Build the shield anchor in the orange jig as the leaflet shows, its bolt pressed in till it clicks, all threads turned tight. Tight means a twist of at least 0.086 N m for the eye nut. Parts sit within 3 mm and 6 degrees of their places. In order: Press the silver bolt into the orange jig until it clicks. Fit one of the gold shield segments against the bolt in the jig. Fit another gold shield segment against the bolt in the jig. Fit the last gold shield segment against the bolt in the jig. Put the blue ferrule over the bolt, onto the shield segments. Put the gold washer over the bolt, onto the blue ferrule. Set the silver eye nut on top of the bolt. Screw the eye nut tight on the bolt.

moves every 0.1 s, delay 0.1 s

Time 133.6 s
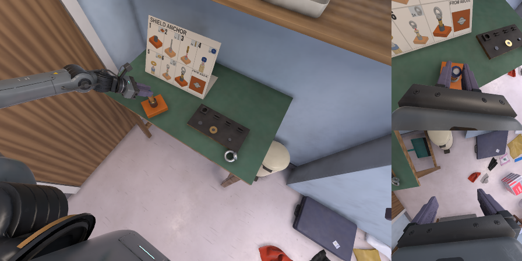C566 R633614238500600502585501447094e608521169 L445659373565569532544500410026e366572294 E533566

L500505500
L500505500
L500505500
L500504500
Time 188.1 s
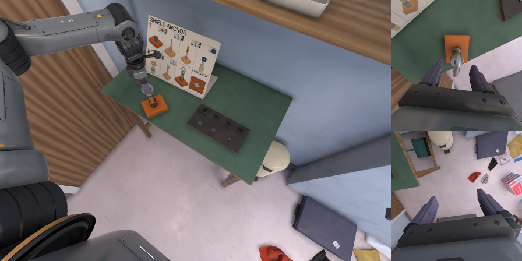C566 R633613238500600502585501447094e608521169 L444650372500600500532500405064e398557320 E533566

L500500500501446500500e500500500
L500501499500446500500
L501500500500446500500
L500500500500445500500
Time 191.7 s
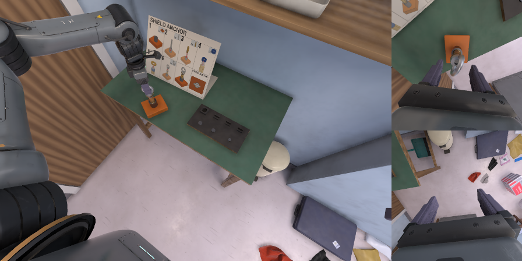C566 R633614238500600502585501447094e608521169 L443650372500600500542500409064e398557320 E533566

L500500500500446500500
L500500500500446500500
L500500500500446500500
L500500500500446500500e499503500
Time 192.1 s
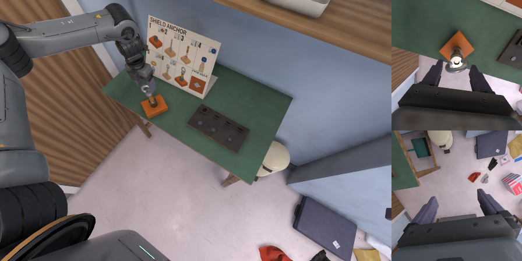C566 R633613238500600502585501447094e608521169 L443650372500600500595500469064e398558320 E533566

L500500500500446501500
L500500500500446501460
L500501500500446500460
L500500500500445500460e498499499
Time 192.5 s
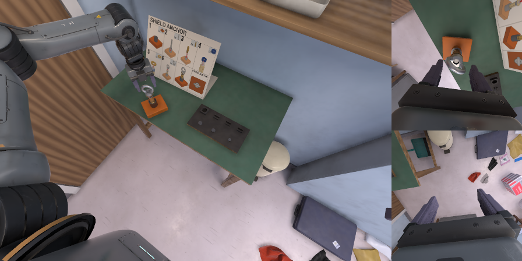C566 R633614238500600502585501447094e608521169 L444650372500600500587501549064e397561320 E533566

L500500500500446500500e501496500
L500499500500447500460
L500500500500451500500
L500500500500458500500e501496500
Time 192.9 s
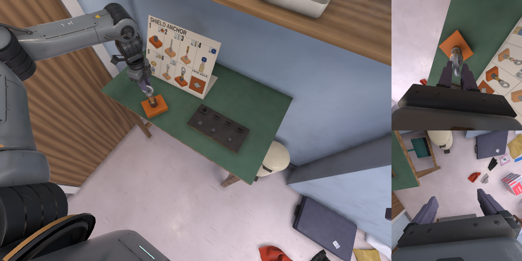C566 R633613238500600502585501447094e608521169 L443650372500600500533500594024e397561320 E533566

L500500500500475500500
hold
hold
L500500501500500501500
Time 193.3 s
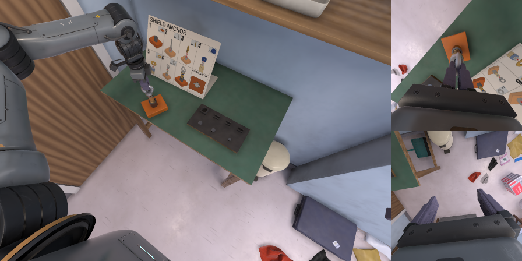C566 R633613238500600502585501447094e608521169 L443650372500600500494500600012e397560320 E533566

hold
hold
L500500501500518500500
L500500501500537500500
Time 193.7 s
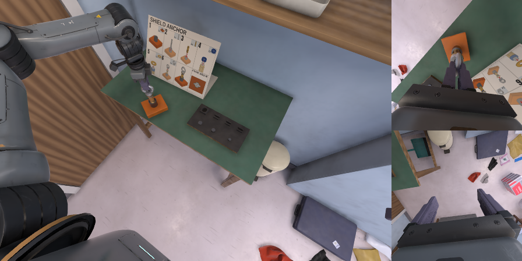C566 R633613238500600502585501447094e608521169 L443650372499600499497501600012e398560320 E533566

L500500501500547499500e499495499
L500500501500552499500
L500500501501555500500
L500500501501555500500e503491500
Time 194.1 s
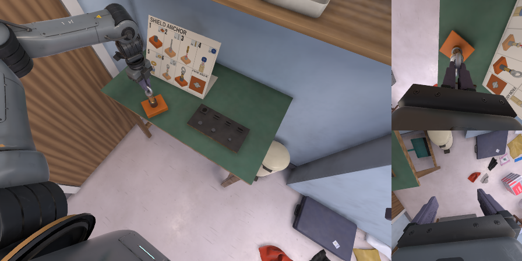C566 R633614238500600502585501447094e608521169 L443650372500600499564501577012e398558320 E533566

L500500501500555500500
L500500501500555500500
L500500501500555500500
L500500501500555500500e500500500
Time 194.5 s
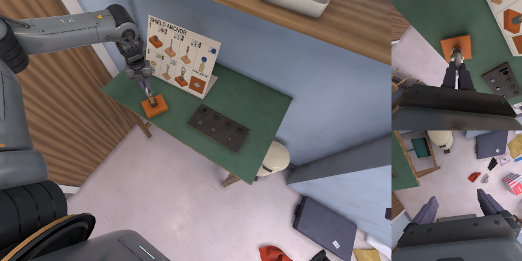C566 R633613238500600502585501447094e608521169 L443650372500600499600500505012e399555320 E533566

L501500501500555499500
L501500501500555499500
L501500501500555500500e500500500
L501500501501554500540
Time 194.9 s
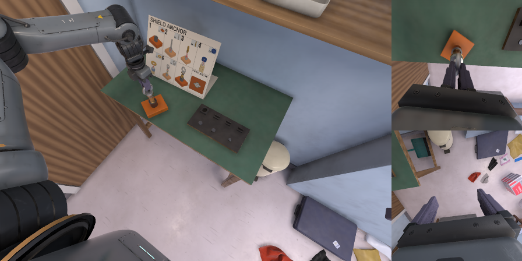C566 R633613238500600502585501447094e608521169 L443650372500600499578500437012e399555320 E533566

L501500501500554499540
L501500501500554499540e499502500
L501500501500549500540
L499501500500538500537
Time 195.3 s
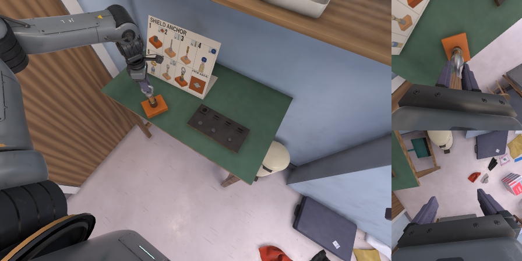C566 R633614238500600502585501447094e608521169 L444650372500600500506500400026e399555320 E533566

L500500500500507500500
L500500500500474500500
L500500500500455500500
L499500499500448500500
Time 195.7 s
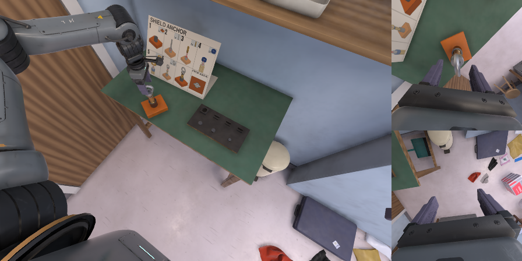C566 R633614238500600502585501447094e608521169 L444651372500600500493500400063e399556320 E533566

L500500500500446500500e499504500
L500501500500446500500
L501500500500446500500e500501500
L500500500500446500500
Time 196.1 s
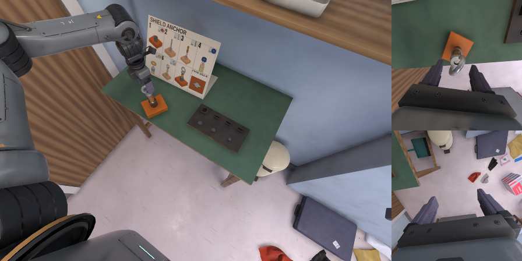C566 R633613238500600502585501447094e608521169 L443650372500600500567500426063e398558320 E533566

L500500500500446500500
L500500500500445500500
L500500500500446501500
L500500500500446500460e500501500
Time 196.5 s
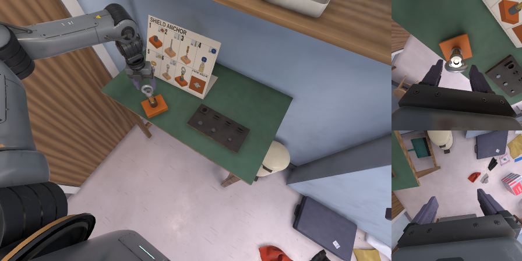C566 R633613238500600502585501447094e608521169 L444650372500600500600500500063e397560320 E533566

L500500500500446500460
L499500500500446500460e500500500
L500500500500446500460
L501501500500447500490e500500500
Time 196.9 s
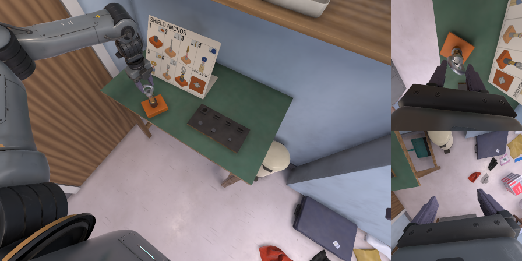C566 R633613238500600502585501447094e608521169 L443650372500600500568500574046e397560320 E533566

L502502500500451500481
L501500500500461500500e501497500
L500500500500493500500
L500500500500526500500
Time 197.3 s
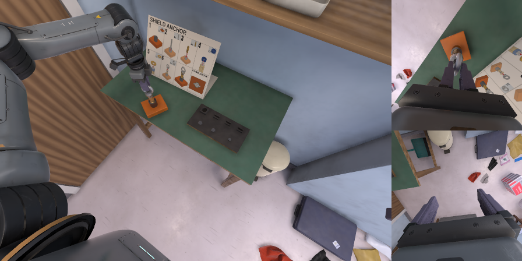C566 R633613238500600502585501447094e608521169 L443650372500600500502500600014e397560320 E533566

L500500501500545500500
L500500501500552500500e502492500
L500500501500554500500
L500500501500555500500
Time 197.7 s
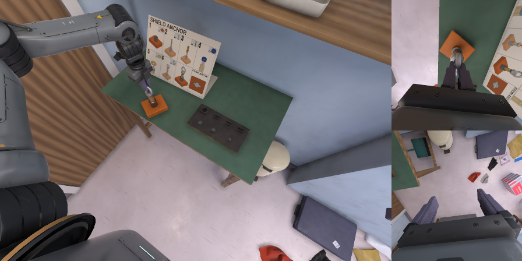C566 R633613238500600502585501447094e608521169 L443651372500600499564501577012e398558320 E533566

L500500501501555500500
L500500502501555499500
L500500502500555500500
L500500502500554500500
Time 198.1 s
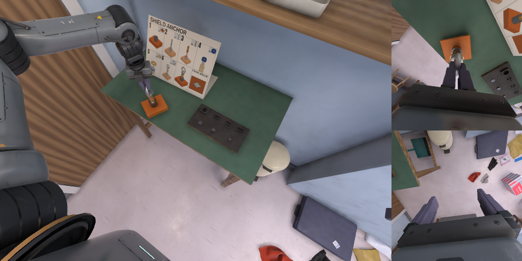C566 R633614238500600502585501447094e608521169 L443651372500600500599500514012e398556320 E533566

L501500502500554500500
L501499501500554500500
L501499501500555499500
L501500501500555499540e499502500
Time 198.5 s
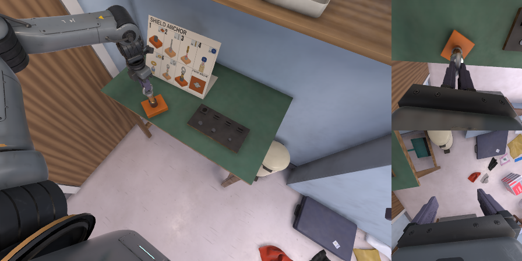C566 R633614238500600502585501447094e608521169 L443651372499600499578500437012e399555320 E533566

L501500501500554499540
L501500501500553500540e499503500
L501499501501549500540
L500500500500539500540
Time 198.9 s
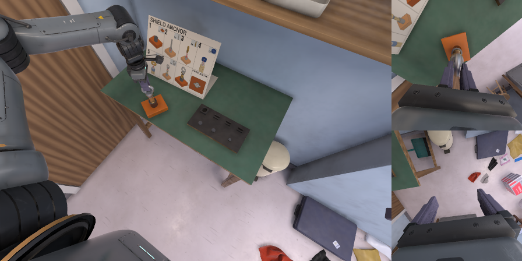C566 R633614238500600502585501447094e608521169 L444651372499600500497500400026e399555320 E533566

L499500500499507500530
L500500500500474500500
L500500500500455500500
L500501499500448500500
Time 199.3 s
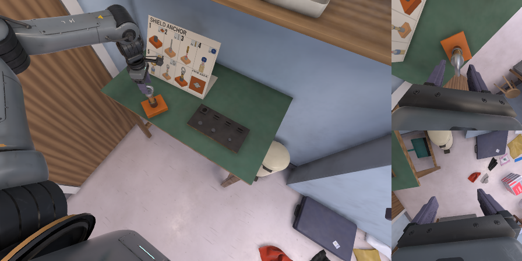C566 R633613238500600502585501447094e608521169 L443651372499600500502500400052e399556320 E533566

L500500500501446500500e499503500
L500500500500446500500
L500500500500446500500e500500500
L500500500500445500500
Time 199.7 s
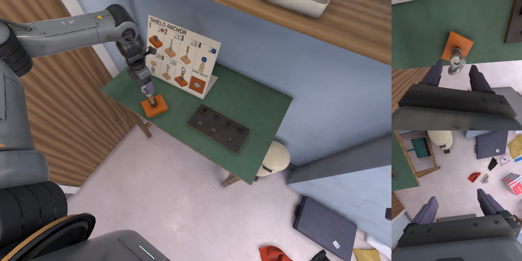C566 R633613238500600502585501447094e608521169 L444651372500600500567500426064e398558320 E533566

L500500500500445500500
L500500500500446500500
L500500500500446500500
L500500500500446500460
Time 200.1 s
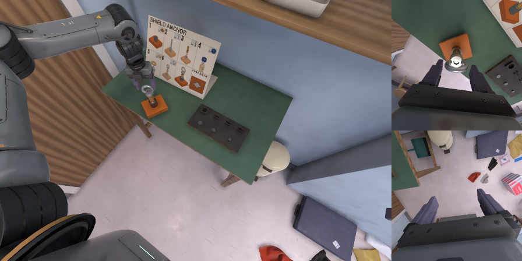C566 R633613238500600502585501447094e608521169 L444651372500600500599500510064e398560320 E533566

L500500500500446501460e499502500
L500500500500446501460e500498500
L500500500500446500500e501496500
L500500500500447500500
